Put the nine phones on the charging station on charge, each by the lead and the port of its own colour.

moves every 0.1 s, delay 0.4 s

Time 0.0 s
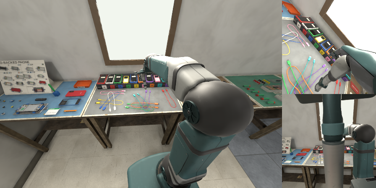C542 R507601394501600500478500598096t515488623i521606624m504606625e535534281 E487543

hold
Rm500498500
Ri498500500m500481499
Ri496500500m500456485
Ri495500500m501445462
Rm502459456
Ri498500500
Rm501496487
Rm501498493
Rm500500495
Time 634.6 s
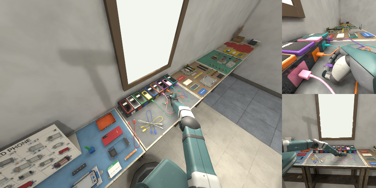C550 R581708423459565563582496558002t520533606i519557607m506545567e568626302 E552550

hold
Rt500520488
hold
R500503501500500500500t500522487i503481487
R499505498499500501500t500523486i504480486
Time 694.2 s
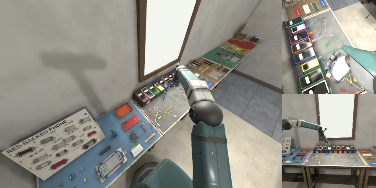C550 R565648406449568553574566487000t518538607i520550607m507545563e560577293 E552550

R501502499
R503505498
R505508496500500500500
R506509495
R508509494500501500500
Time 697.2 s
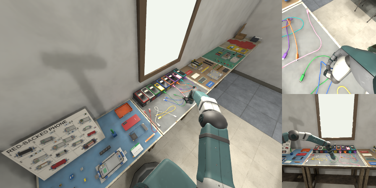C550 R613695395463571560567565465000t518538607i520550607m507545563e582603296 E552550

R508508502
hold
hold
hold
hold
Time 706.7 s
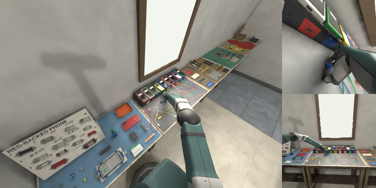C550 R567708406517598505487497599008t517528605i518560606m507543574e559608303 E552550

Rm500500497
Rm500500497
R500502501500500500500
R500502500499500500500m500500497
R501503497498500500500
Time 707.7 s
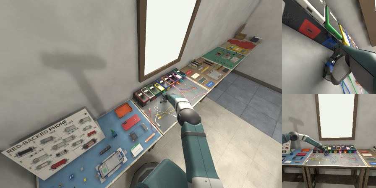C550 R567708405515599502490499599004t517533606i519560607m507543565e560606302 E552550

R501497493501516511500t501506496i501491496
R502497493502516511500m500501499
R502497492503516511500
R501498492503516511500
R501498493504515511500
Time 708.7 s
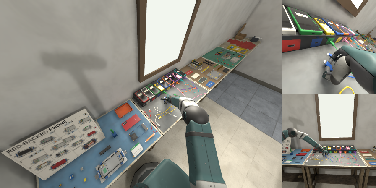C550 R567705397475596513546500589005t518533606i518559608m507545562e562595300 E552550

R501498491509513511500
R500498492510512511500
R498500495511511511500
R491505505512509511500
R484511515511506510500t500506496i502490494m500500501
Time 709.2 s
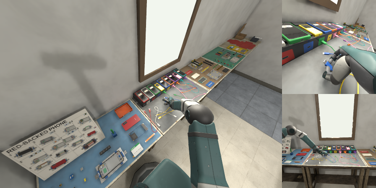C550 R567703394463588531565500576005t518533606i518559608m507545562e563590298 E552550

R481514521510504509500
R482515522508502507500t499505497i502491495
R488513516505501504500t499506496i502490494
R494510508i501491495
R498510503t499507496i502489494
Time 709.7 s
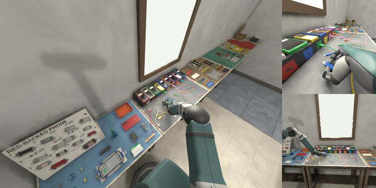C550 R562706398454572553575499566005t518533606i518559608m507545563e561598301 E552550

Rt499509496i502487493
R499510501t500511494i502486493
Rt501513493i502484491
Rt501515492i503483491
R499509500t501517490i504481489
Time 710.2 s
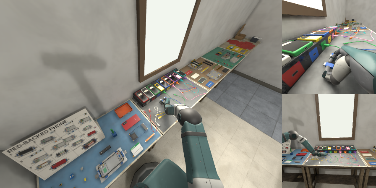C550 R558708404452567557575499566005t519533605i519560607m507545563e559604303 E552550

R499506499497499499500t501518489i504480488
R500502498496499498500
R500495497497499498500
R500489498498499498500
R500489510501500500500t501517489i504482488
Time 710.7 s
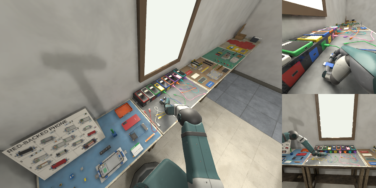C550 R558708404452568556575498566005t519533606i519559607m507545563e559604302 E552550

R499497519502501502500t500513492i503485491m500500499
R499502515t499509494i502489493m500501498
R500500506t499507495i501491494
Rm499500500
Ri502490495m500499501
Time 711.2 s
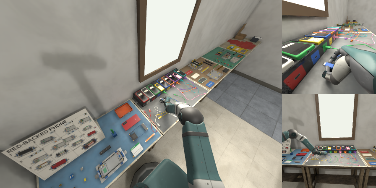C550 R558705407452569555575499566004t519533606i519559608m507545562e559603302 E552550

hold
hold
R501500500
hold
hold
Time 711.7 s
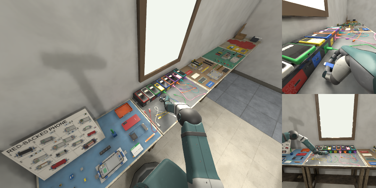C550 R558705408452569555575499566004t519533606i518559608m506545562e559604302 E552550

hold
R497495507501498498500
R493491514502496496500
R492493513502497496500
R495497508502498498500
R497499504502499499500t500506496
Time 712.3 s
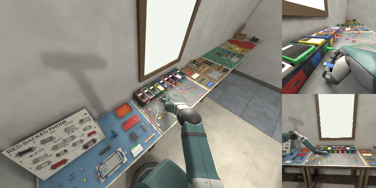C550 R558705408452569555575499567004t519533606i518559608m507545562e558604302 E552550

R498500503
R498499502
R498498500
hold
R499498500500500500500
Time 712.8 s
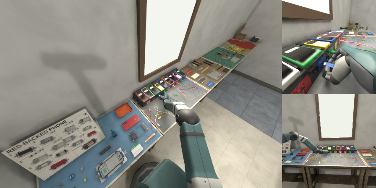C550 R555702413453569555571493570004t519533606i518559608m507545562e557607302 E552550

hold
R499499501
R499500501t499508495i502489494
R499501501t500510494i503487492
Rt500512493i503485491
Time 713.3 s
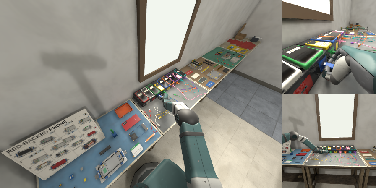C550 R555702414453569555571493570004t519533606i518559608m507545562e557606302 E552550

R500500501t501514491i503483489
Rt502516491i500482488
Rt503517490i502481487
hold
hold
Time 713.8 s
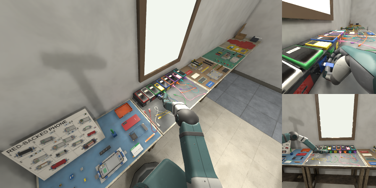C550 R554702414453569555571493570004t517533606i521559608m507545562e557606302 E552550

R499500501t503513493i502484490
Rt503510494i502486492
R499499501t502508495i501488493
R498499502499499499500t502506496i501490494
Rt501505497i502491495
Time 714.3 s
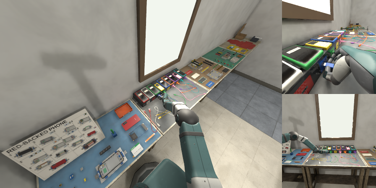C550 R555702414453569555571493570004t517533606i519560608m507545562e557606303 E552550

R499499502500500500500
Rt501504497i501492496
R499500501
Rt501503497
Rt501503498i501493497
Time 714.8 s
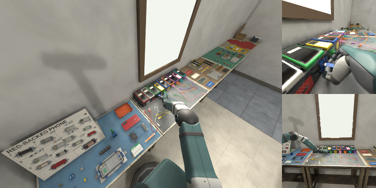C550 R554702414453570554571493570005t518533606i518560608m507545562e556606303 E552550

hold
Rt501506497i502490495m500500502
Rt502514492i504483489
Rt503523485i506476482
R499499502
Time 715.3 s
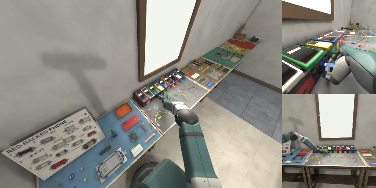C550 R554702414453570554571493570005t518533606i518560608m507545562e556606303 E552550

R498499503t503525484i506474481
R497499504m500500499
R496499505
R495499505500499500500
R495498506t505525483i507474479
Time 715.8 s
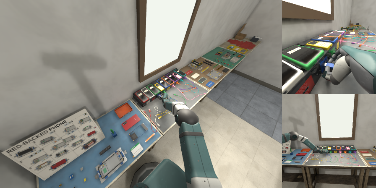C550 R554702414453570554571493570004t518533606i518559608m507545564e556607303 E552550

R495497506
R495496506
hold
R497495505t506524484i506475481
hold
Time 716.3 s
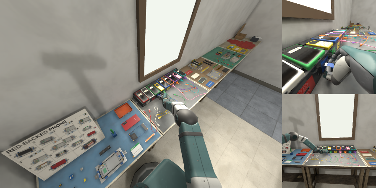C550 R553702415452570553571494571003t516534606i518560609m507545563e556608303 E552550

hold
R499497502t507522485
R501498500501500500500t507521486i506476483
R503499498501501500500t506520487i505477484
R504500496500501501500t506519488
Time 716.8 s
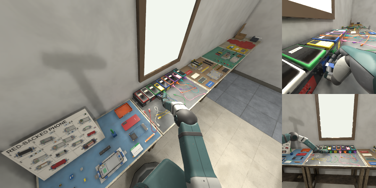C550 R552702416452570553571494571002t514535605i518559608m507545562e555608303 E552550

R506500493499502501500i505478485
R509501489498502502500t504518489i504480487
R510504485498502501500t503514492i503483490m500501499
R510505482499502500500t502510494i502487493m500501498
R508507483t502507495i502489494m500500499
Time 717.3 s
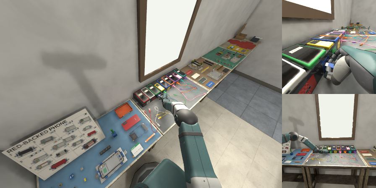C550 R554702414452569554572495570003t516534606i519558608m507545562e557606302 E552550

R505509485500501500500
R501510492m500499501
R499508497
R498505500
Rt500510495i501487493m500500501
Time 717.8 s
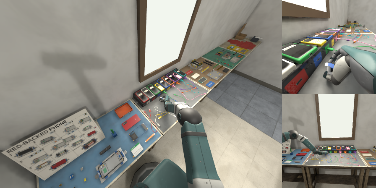C550 R558705406453569555574497567004t517534606i518559608m507546561e559603302 E552550

Rt501512494i502485491
Rt501514492i503483489
R500500500500500500500t501516491i504481487
hold
Ri503482488
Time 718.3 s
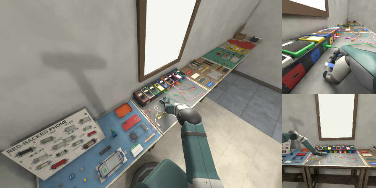C550 R558707405453569555574497567003t517534606i518559609m507545561e559604302 E552550

hold
R500500500500500500500
hold
hold
hold
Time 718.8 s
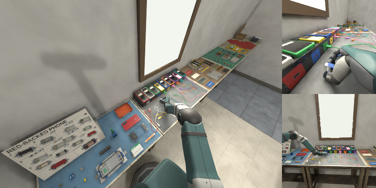C550 R558706405453569555574497567003t516534606i518558609m507545562e559604302 E552550

Rt502515492i504483489
Rt501508496i502491495
Rt500499500i500499500
Rt500497500i500502500
Rt500495500i500504499
Rt500491501i499509499m500499503
Rt501492501i499509499m500498507
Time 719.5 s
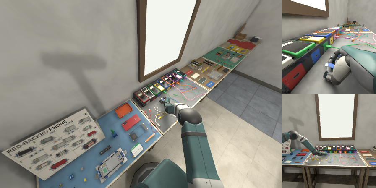C550 R558706405453570554574497568003t516534606i518559609m507545562e559603302 E552550

Rt501498500i499505500m500498508
Ri500501500m500499507
R500500500i500499500m500500503
R500500500t501501500m499500504
R501498499500501501500m499501504
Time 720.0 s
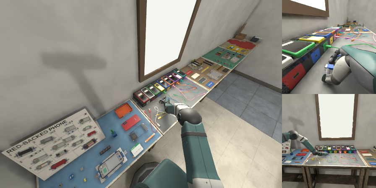C550 R558707405453570555574497568017t516524607i517568608m507543567e559603302 E552550

R503495497499501502500m499501505
R505492495499502501500
R507490494m500501501
R505493494500501500500m501500499
hold
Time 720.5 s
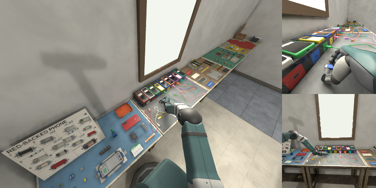C550 R559706405453569555574497567015t517526607i517568608m506543574e559602302 E552550

Rm500500499
R500500500
hold
R500504501
R499509504
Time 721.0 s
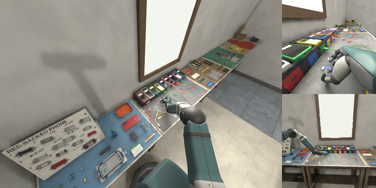C550 R561703403454569555575498566014t517526607i517568608m506543575e560598301 E552550

R499512504
R499511502
R500507499
hold
R501502500
hold
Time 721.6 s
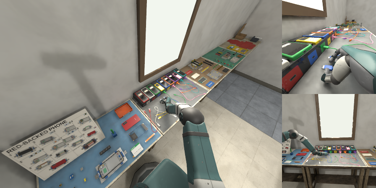C550 R560707404453569555575498566015t517526607i517568608m506544574e560603302 E552550

Rt499500500
R500503500t499505500i500495500
R500505500
R500508500i501495500
R500510499i501495500
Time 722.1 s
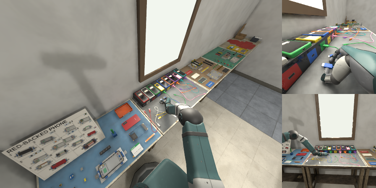C550 R560707404453569555575498566015t518526606i517568608m506544574e560603302 E552550

R499511499t499502500i501495500
R499512499t498503500i500495500
R499512499t498498500i500495500
R499513499i500495500
hold
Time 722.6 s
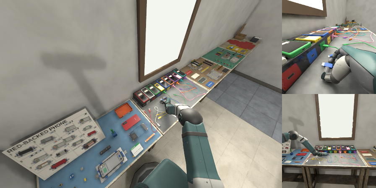C550 R561708405454569556575497566008t519530606i519562608m506543574e560604303 E552550

Rt498502500i500499500
R497514497t499510497i501493496m500500499
Rt499517493i502486492m500500497
Rt500520491i503483491
Rt499519491i502484491m501500497
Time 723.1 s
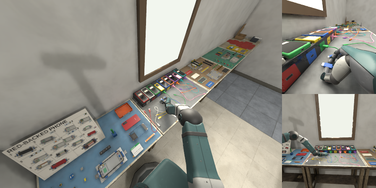C550 R561708405454569556575497566009t520528606i519560607m506543573e560605303 E552550

Ri502483490m501500497
Rt499520490m500500497
Rt499520489m500500497
Rm500500497
R498514498499501502500t500523486i504479487m500500497
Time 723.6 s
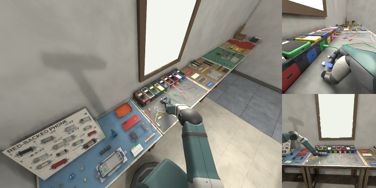C550 R561708405454569556575496566005t521532606i519558607m506544571e560605303 E552550

R498514498501503505500t500524485i504478486m500500497
R498514498503504507500i504478485m500500497
R498514498502503506500
Rt501525484m501500497
hold
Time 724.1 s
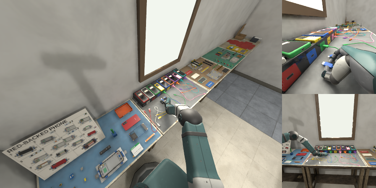C550 R561708405453567558576497565004t520532607i519558607m506545566e560605303 E552550

hold
R496510497496500502500
R497506497495500501500t500524484i504479485m501500498
R499501499495500500500
R502497503494499499500t500523485
R508492509494499497500
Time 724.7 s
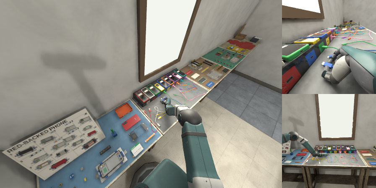C550 R561708405453563561577497563005t520532607i519558608m505545565e560606303 E552550

R512488514494498496500t500521486i504480486
R509491510496499497500t500517490i503483490m500500499
R504496504t499513492i502487492m500500498
Rt499510494i502489494m500500499
hold
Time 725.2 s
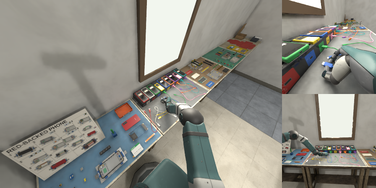C550 R564705407454572552576501565004t520533607i519558608m506545563e561603302 E552550

Rm500500501
B495500500
B482500501
B466500502
B456500502
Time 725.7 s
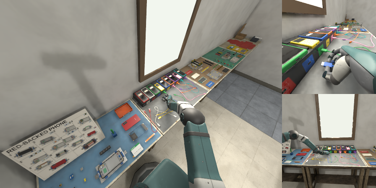C550 R565704408455573551576501565004t518533607i520559609m506545561e562603301 E552550

B458500502
B469500502
B485500501
hold
Rt502510495
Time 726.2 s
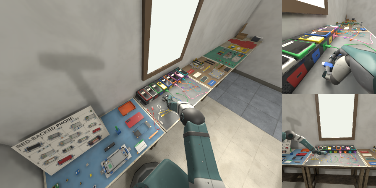C550 R565704409455573551576501565004t518533607i519559608m506545562e560603301 E552550

hold
hold
hold
hold
hold
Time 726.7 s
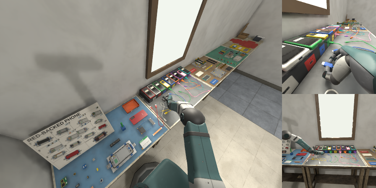C550 R565704408455573551576501565004t519533607i519559608m506545562e561603301 E552550

R507498507
R514498515501501499500
R518498519501502499500
R519497519
R518497518501502499500
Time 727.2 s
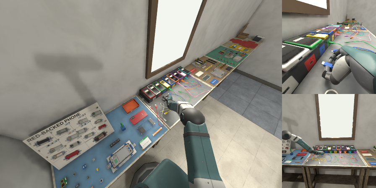C550 R565704409455573551576501565005t519533607i519559608m506545562e562604302 E552550

R518497516
R512498510
R505499504
hold
R501500499500500500500
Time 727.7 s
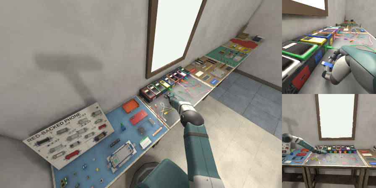C550 R574703418458573553578499563005t520533607i519559608m506545562e565613302 E552550

R500501500
R496501507499497497500t501509496
R492502513498495495500
R493501512499496496500
R496500507
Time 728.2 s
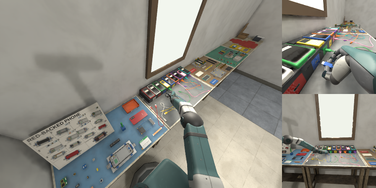C550 R576702420458573554578498563005t520533607i519559608m506545562e566614302 E552550

R498499503
R498499502
R498499501500500500500
R499499500
R499498500
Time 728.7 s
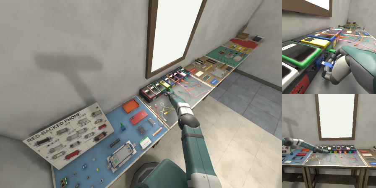C550 R574703425459576550574496567005t520532607i519558608m506545562e564621302 E552550

R499498500
hold
R499500501
hold
R499500501t501510495i502489492
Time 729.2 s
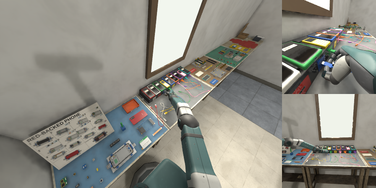C550 R573703425459576550574496567005t520532607i519558608m506545562e564621302 E552550

Rt501512494i502487491
Rt501515493i502485490
Rt502516491i502483488
Rt502519490i502481487
Rt503520489i504480486
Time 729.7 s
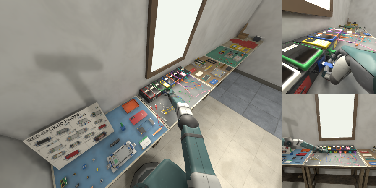C550 R573703425459576550574496567005t520532607i520558608m506545562e564622302 E552550

hold
Rt502521488
hold
hold
hold
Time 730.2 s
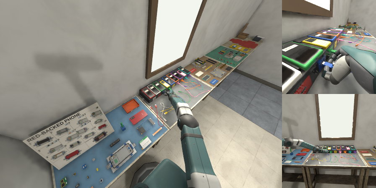C550 R573703425459576550574496567005t521532607i518558608m506545562e564622302 E552550

hold
Rt501517491i504484489
R499499501t500514493i503486491
R499499501500500500500t500511495i502488493
R499498501t500510496i502490494
Rt500509496
R498499500t500508497i502491495
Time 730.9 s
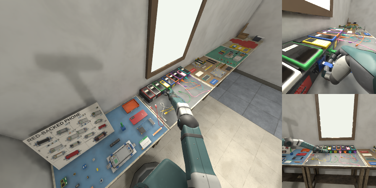C550 R573702425459576550574496567005t520532607i518558608m506545562e564622302 E552550

Ri502492495
Rt501507497
hold
Rt500506497
hold
